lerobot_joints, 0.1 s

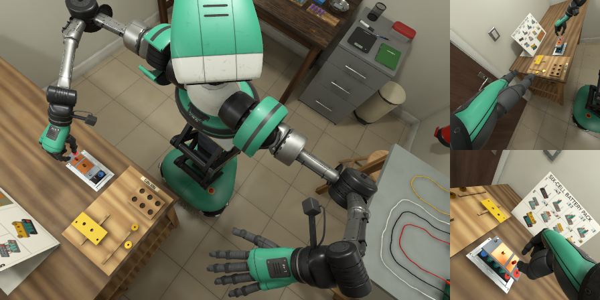R joints 121 81 -117 126 -112 53 -142, 474 -254 988, 5 1 -100, 97 26 5, 6, tips 15 32 124, 16 62 125, 7 44 74, -10 40 66, -21 39 60. L joints 52 96 -7 102 125 -98 -12, 342 387 1222, -17 -9 -98, -79 61 8, 49, tips 69 -87 87, 34 -146 93, 6 -157 98, -23 -147 95, -49 -123 82. Torso joints 261. Base. Camera 439 268 1798, -39 -15 -91, -62 77 14
{"right_j1.pos": 121.3, "right_j2.pos": 80.6, "right_j3.pos": -117.0, "right_j4.pos": 126.1, "right_j5.pos": -111.6, "right_j6.pos": 52.7, "right_j7.pos": -141.8, "right_grip.pos": 6, "right_thumb_x.pos": 15.3, "right_thumb_y.pos": 31.6, "right_thumb_z.pos": 124.1, "right_index_x.pos": 15.5, "right_index_y.pos": 62.2, "right_index_z.pos": 125.4, "right_middle_x.pos": 6.6, "right_middle_y.pos": 43.5, "right_middle_z.pos": 74.3, "right_ring_x.pos": -9.5, "right_ring_y.pos": 40.2, "right_ring_z.pos": 66.0, "right_little_x.pos": -20.9, "right_little_y.pos": 39.4, "right_little_z.pos": 59.6, "left_j1.pos": 51.7, "left_j2.pos": 96.0, "left_j3.pos": -7.4, "left_j4.pos": 101.6, "left_j5.pos": 124.5, "left_j6.pos": -98.5, "left_j7.pos": -12.4, "left_grip.pos": 51, "left_thumb_x.pos": 69.0, "left_thumb_y.pos": -87.5, "left_thumb_z.pos": 86.7, "left_index_x.pos": 33.9, "left_index_y.pos": -145.9, "left_index_z.pos": 93.4, "left_middle_x.pos": 5.7, "left_middle_y.pos": -156.8, "left_middle_z.pos": 97.7, "left_ring_x.pos": -23.0, "left_ring_y.pos": -146.8, "left_ring_z.pos": 95.1, "left_little_x.pos": -49.0, "left_little_y.pos": -123.5, "left_little_z.pos": 81.9, "t1.pos": 261.2, "forward.pos": 0.0, "left.pos": 0.0, "turn_left.pos": 0.0}

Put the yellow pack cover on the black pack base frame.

{"right_j1.pos": 121.1, "right_j2.pos": 78.8, "right_j3.pos": -116.7, "right_j4.pos": 125.5, "right_j5.pos": -112.1, "right_j6.pos": 53.0, "right_j7.pos": -139.8, "right_grip.pos": 12, "right_thumb_x.pos": 15.3, "right_thumb_y.pos": 25.6, "right_thumb_z.pos": 124.1, "right_index_x.pos": 15.5, "right_index_y.pos": 68.2, "right_index_z.pos": 125.4, "right_middle_x.pos": 6.5, "right_middle_y.pos": 43.2, "right_middle_z.pos": 74.2, "right_ring_x.pos": -9.6, "right_ring_y.pos": 40.2, "right_ring_z.pos": 66.2, "right_little_x.pos": -21.4, "right_little_y.pos": 39.5, "right_little_z.pos": 58.9, "left_j1.pos": 51.7, "left_j2.pos": 95.9, "left_j3.pos": -7.4, "left_j4.pos": 101.5, "left_j5.pos": 124.5, "left_j6.pos": -98.5, "left_j7.pos": -12.5, "left_grip.pos": 51, "left_thumb_x.pos": 68.8, "left_thumb_y.pos": -88.2, "left_thumb_z.pos": 86.8, "left_index_x.pos": 33.9, "left_index_y.pos": -145.9, "left_index_z.pos": 93.5, "left_middle_x.pos": 5.1, "left_middle_y.pos": -156.9, "left_middle_z.pos": 97.6, "left_ring_x.pos": -22.7, "left_ring_y.pos": -147.9, "left_ring_z.pos": 93.1, "left_little_x.pos": -48.2, "left_little_y.pos": -124.0, "left_little_z.pos": 82.7, "t1.pos": 261.2, "forward.pos": 0.0, "left.pos": 0.0, "turn_left.pos": 0.0}
